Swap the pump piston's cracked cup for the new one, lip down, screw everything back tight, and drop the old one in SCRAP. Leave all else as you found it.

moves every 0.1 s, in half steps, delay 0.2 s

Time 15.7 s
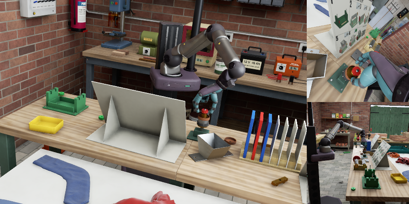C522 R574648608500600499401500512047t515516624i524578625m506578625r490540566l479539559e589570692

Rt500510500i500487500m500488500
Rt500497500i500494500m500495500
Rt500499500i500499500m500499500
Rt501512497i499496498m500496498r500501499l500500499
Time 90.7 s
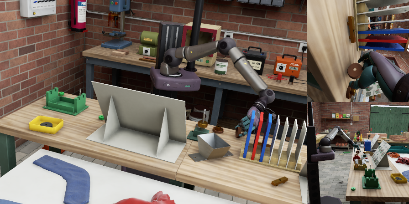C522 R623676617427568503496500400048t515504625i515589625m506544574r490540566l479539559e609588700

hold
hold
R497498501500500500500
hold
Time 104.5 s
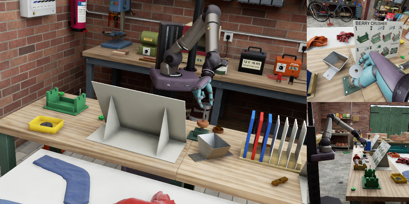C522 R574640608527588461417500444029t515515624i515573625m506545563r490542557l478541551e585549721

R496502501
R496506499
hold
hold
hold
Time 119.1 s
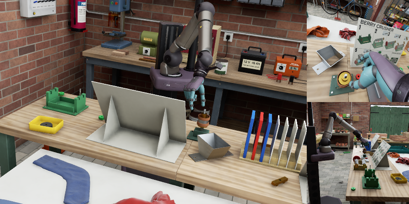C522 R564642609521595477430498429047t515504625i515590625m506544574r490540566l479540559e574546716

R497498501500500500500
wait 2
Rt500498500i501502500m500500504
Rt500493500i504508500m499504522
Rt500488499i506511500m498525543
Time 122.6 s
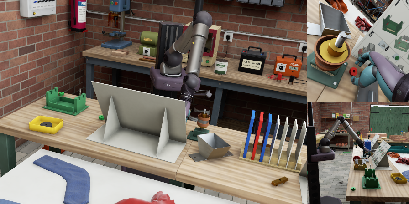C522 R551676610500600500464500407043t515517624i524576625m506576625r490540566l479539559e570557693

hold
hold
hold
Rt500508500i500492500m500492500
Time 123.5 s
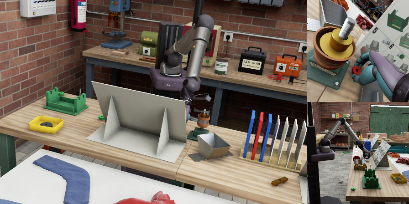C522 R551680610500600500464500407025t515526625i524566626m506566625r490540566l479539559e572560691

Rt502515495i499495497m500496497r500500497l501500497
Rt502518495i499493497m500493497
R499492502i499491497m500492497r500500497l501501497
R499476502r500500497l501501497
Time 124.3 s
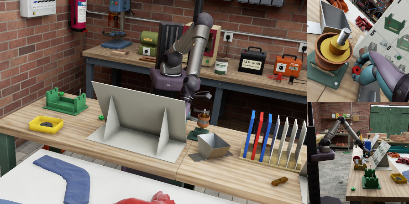C522 R551676610500600500465500406023t515528624i524566625m507566625r490540561l479540554e571558692

R501452503500460500500
R508454502500456500500
R510454501500454500500r500501498l500501499
R515456500500452500500
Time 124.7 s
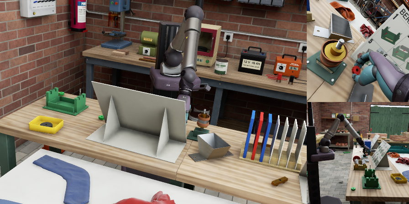C522 R552667610500600500483500401023t515528624i524566625m507566625r490541558l479540552e558551696

R515456499501452498500
R515454499499452497500r499501499l500501499
R515454499499454497500e371514509
R516454501499454497500e378522507
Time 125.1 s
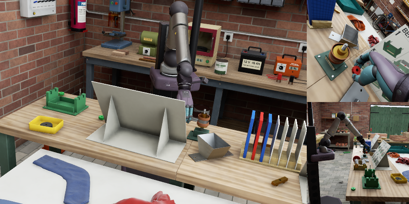C522 R554660610499600501511501401023t515528624i524566625m507566625r490541557l479541551e538547699

R517456499501454498500e386530503
R517456499501454498500e395538500
R517456499500452500500
R518454502498452499500
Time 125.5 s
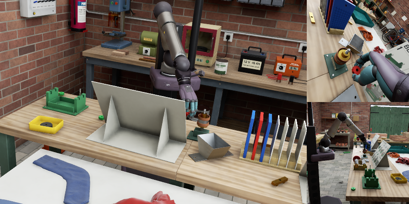C522 R557653609499600500537501407023t515528624i524566625m507566625r490542556l478542551e517550700

R518454502499452497500
R518456502501454498500
R519458500501454498500
R521460498500454500500
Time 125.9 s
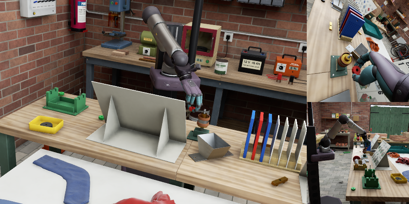C522 R560645609500600500562500421023t515528624i524566625m507566625r490542556l478542551e503557700

R523462499500454500500
R525464500500454500500
R529466501501454498500
R532470500501454498500
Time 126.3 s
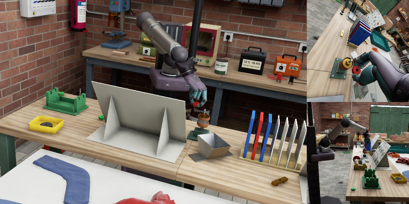C522 R563639609499600500581500441023t515528624i524566625m507566625r490542556l478542551e496564696

R534472500500454500500
R535474501500452500500
R534476500500452500500e518544451
R529486501500454500500
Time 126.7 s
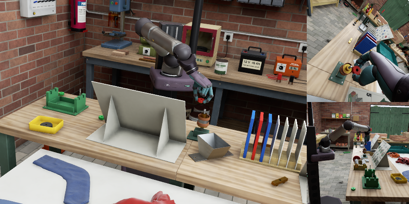C522 R569634608500600500594500465023t515528624i524566625m507566625r490542556l478542551e495571690

R523500501500454500500
R515514500500456500500
R508520501500462500500
R504516501500476500500
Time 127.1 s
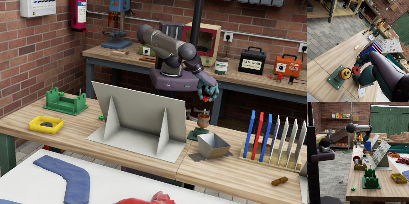C522 R574632608500600500600500492023t515528624i524566625m507566625r490542556l478542551e498578682

hold
hold
hold
hold
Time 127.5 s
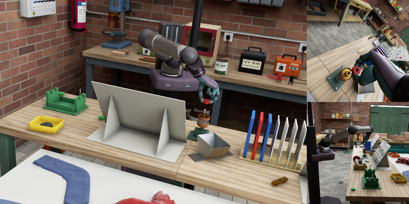C522 R574635608500600500600500506023t515528624i524566625m507566625r490542556l478542551e500583677

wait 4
R501510503
R501522503
R499532502
R499532504
R499522504
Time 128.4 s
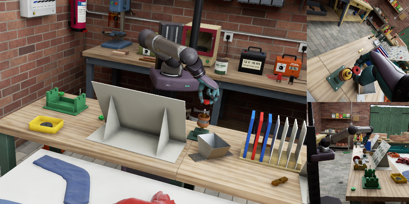C522 R575636608500600500600500506023t515528624i524566625m507566625r490542556l478542551e500584677

hold
hold
hold
R500500500
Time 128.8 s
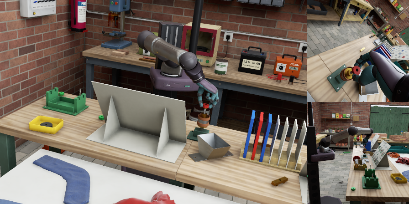C522 R574641608500600500600500506023t515528624i524566625m507566625r490542556l478542551e499585677

R500504500
R500510500
R499514502
hold
hold
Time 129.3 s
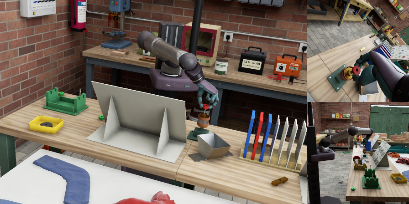C522 R574642608500600500600500506023t515528624i524566625m507566625r490542556l478542551e499586677

hold
hold
R501504503
R501510503
R499516502
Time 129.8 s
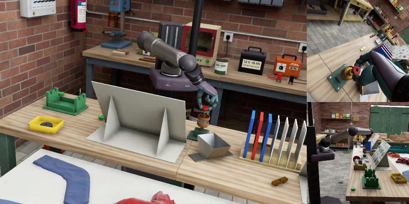C522 R574643608500600500600500506023t515528624i524566625m507566625r490542556l478542551e499586676

R499516502500506500500
R499510502500546500500e479474527
R499504502500590500500
R499502502500624500500
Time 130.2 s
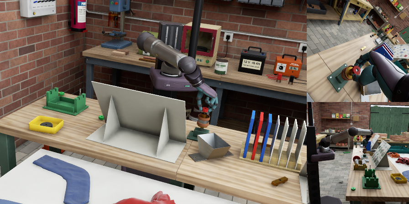C522 R574646608500600500600500504023t515527624i524565625m507565625r490542556l478542551e499587676

R501502503500634500500
R501504503498628499500
R501504503498618499500
R499500502498596499500
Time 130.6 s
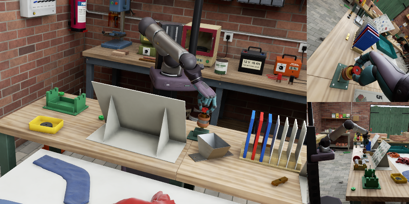C522 R574646608499600501580501440023t515527624i524565625m507565624r490542556l478542551e499570687

R497498501498560499500
R497498501498528499500
hold
R499500502
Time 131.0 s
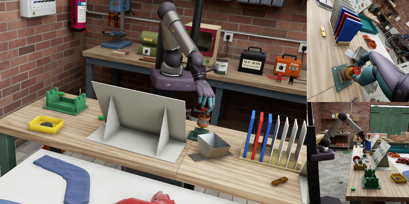C522 R575646608500600501540500408023t514527624i524564625m507565624r490542556l478542551e523550698

hold
Rt503514497i499494499m499495499r500501500
R500500500t501505499i500498499m500498499
R501500496t500499500i500501500m500501500r500499500
R502500492t500497500i500503500m501503500r500499500
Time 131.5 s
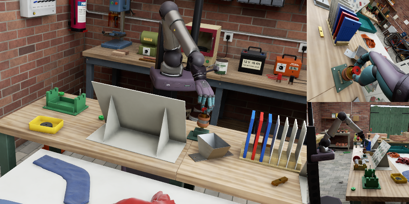C522 R574646608500600500539500408023t514527624i524565625m506565624r490542556l478542551e525548699

R505500491t500496500i500505500m500505500
R505498491t500488499i500514500m500514500r500498502l500499501
R505498491t501488499i500513500r500499506l500498505
R506496489t501490500m500509501r500499505l500499504
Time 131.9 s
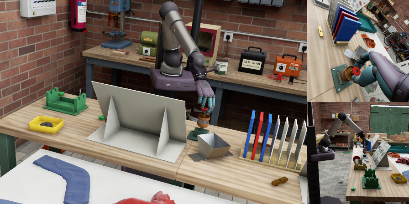C522 R575646607500600500539500408031t514521624i524567625m507568625r490542556l478542551e525549698

R506496487t501498501r500500504l500500505
R518496489t500502501r500500502l501499504
R528498492r500500502l501499504
R536498486t500505500r500500502
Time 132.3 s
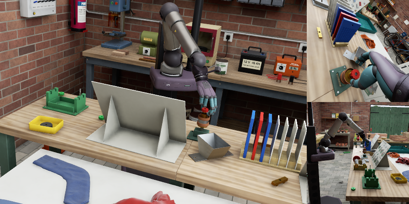C522 R576646605500600500539500408055t515509624i524580625m507580625r490540561l478540555e526550696

R533498477t502508500r500500502
R519500466t502511500r500500502
R499498462t500513500r500500502
R479498466t497512499
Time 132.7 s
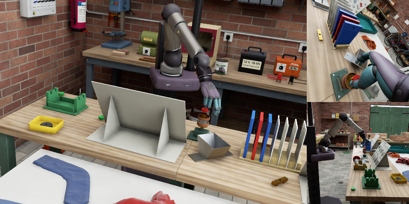C522 R581646603500600501539501408060t516505624i524580625m507580625r490540564l479539559e529551694

R464498476t495508499
R456500492t494502499
R456500507t494497500e468502509
R465502525t496494501e474494517
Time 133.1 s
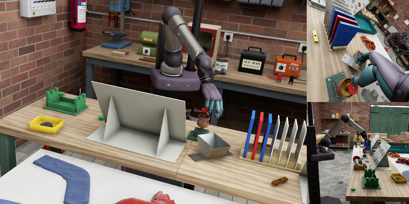C522 R580646597500600500538500408044t518521624i524580625m507580625r490540566l479539559e528554690

R480500536t498491501e484488522
R500500540t500490501
R517500539t503488501
R531500529t506489501
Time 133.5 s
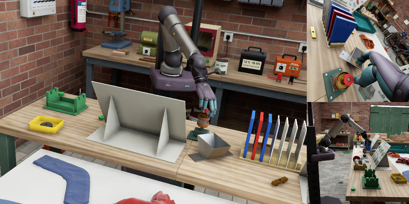C522 R574646598500600500538500408043t510522623i524580625m507580625r490540566l479539559e524553692

R541500517t509493501
R542500499t511499501
R537500482t510505501
R519498468t507509500
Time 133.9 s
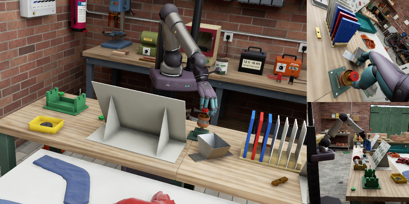C522 R577646603500600500539500408060t509505624i524580625m507580625r490540566l479539559e526551695

R499500462t503509500
R481498469t499508500
R467498477t496507500
R456500492t493504500
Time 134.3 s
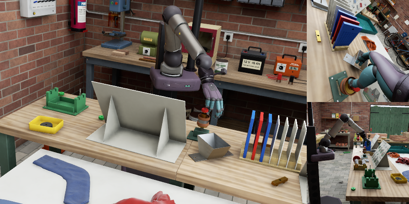C522 R582646599500600500539500408056t522510624i524580625m507580625r490540566l479539559e529553691

R454500506t491500500
R460502525t489495500
R475504538t490489500
R496504545t493485500
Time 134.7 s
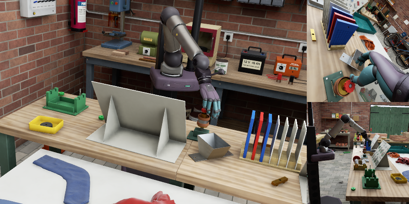C522 R577646596500600500538500408041t522524624i524580625m507580625r490540566l479539559e526554690

R516502543t499484501
R531500529t503487501
R541500515t506492501
R541500496t508498501
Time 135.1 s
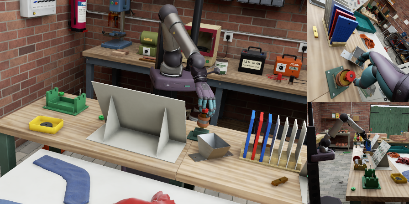C522 R574647602500600500538500408051t507514623i524580625m507580625r490540566l479539559e525552694

R533500481t508504501
R518500470t506508501
R501498465t504512501
R481498467t500514500
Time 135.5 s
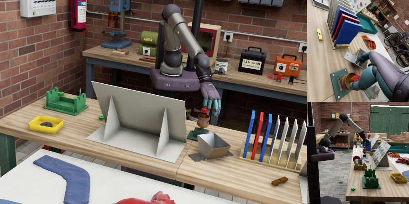C522 R581647602500600501539501408064t514501624i524580625m507580625r490540566l479539559e529552693

R466498475t496514500
R455500490t492510499
R452500506t490504500
R462502526t490498500e472492516
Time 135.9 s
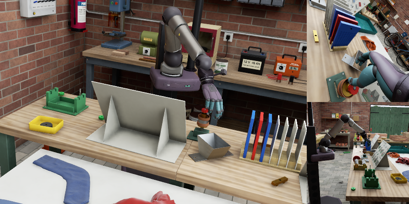C522 R581647597500600500538500408050t524515624i524580625m507580625r490540566l479539559e529554690

R475502538t492492501
R497502543t496488501
R514502540t500486501
R520502529t503487501
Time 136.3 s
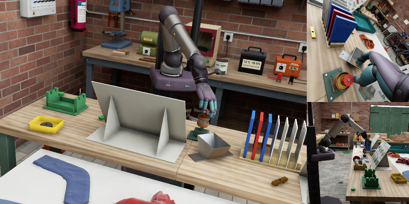C522 R574647598500600500538500408040t511525623i524580625m507580625r490540566l479539559e524553692

Rt507491501
Rt510496501
Rt510500500
Rt507503500
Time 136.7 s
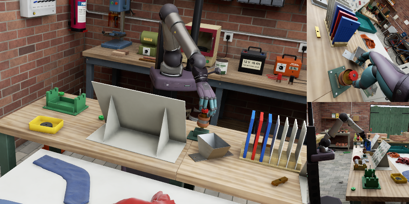C522 R576647603500600500539500408057t507508624i524580625m507580625r490540566l479539559e525551695

Rt505506500
R506498502t503507500
R518496502t502508500
R530496497t501509500
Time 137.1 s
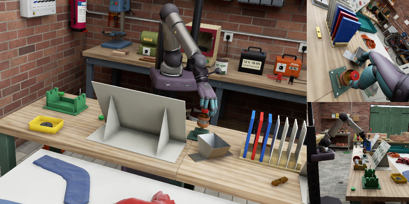C522 R576647603500600500539500408059t517506624i524580625m507580625r490540566l479539559e526551695

R532496485t500510500
R523498474t499511500
R507498464t498511500
R488500465t496508500
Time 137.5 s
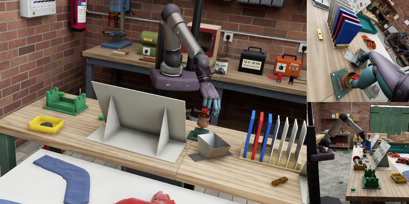C522 R580647603500600500539500408057t519508624i524580625m507580625r490540566l479539559e528551694

R471500472
R461500483t495500500
R458500501t495496500
R461500517t496493500
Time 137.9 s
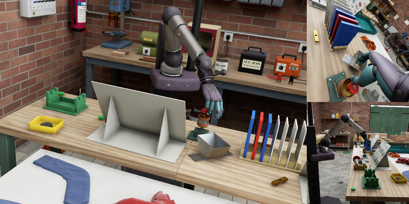C522 R581647597500600500538500408044t519521624i524580625m507580625r490540566l479539559e528554690

R471502531t497491500
R487502540t498488500
R508502542t501487501
R524502537t504488501
